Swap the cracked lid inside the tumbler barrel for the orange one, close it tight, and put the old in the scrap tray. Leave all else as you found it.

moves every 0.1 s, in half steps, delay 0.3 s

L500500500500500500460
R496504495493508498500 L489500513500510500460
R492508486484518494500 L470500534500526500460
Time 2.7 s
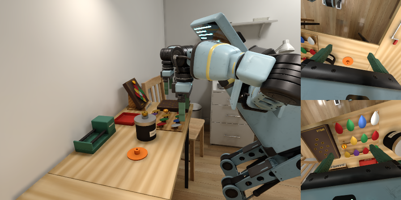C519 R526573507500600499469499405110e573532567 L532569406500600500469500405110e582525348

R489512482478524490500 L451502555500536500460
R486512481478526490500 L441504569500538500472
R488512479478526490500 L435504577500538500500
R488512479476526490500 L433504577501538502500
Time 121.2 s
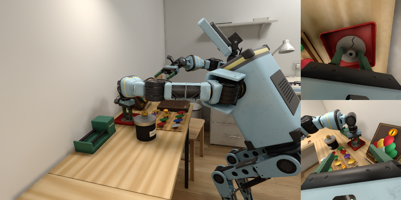C519 R516560547429534438434500575110e626555609 L460616507500600500428500570045e505554444

L500442500
L502420501
L502410499
L500406500
L500412500
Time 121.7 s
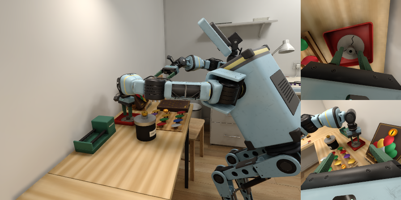C519 R516560547429534438434500575110e626555609 L460610507500600500428500570045e505551444

L500430500e507476509
L500452500e503486510
L499478498e501494504
L500494500
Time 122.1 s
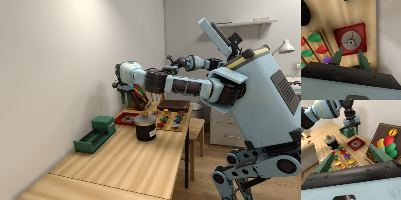C519 R516560547429534438434500575110e626555609 L460590507500600500429500570045e506543445

L500500500
hold
hold
hold
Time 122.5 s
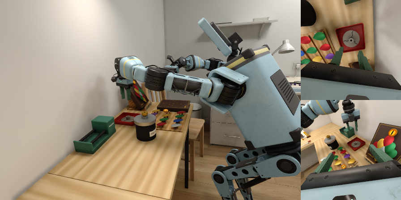C519 R516560547429534438434500575110e626555609 L460584507500600500428500570045e507541447

hold
hold
hold
hold
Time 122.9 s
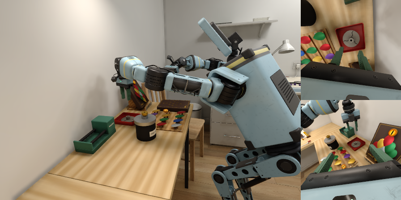C519 R516560547429534438434500575110e626555609 L460584507500600500429500570045e507541447

hold
hold
hold
hold
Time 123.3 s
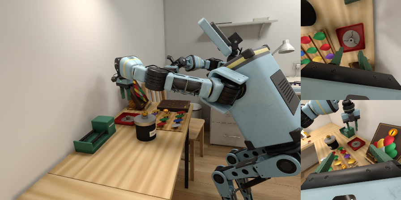C519 R516560547429534438434500575110e626555609 L460584507500600500429500570045e507541447

done
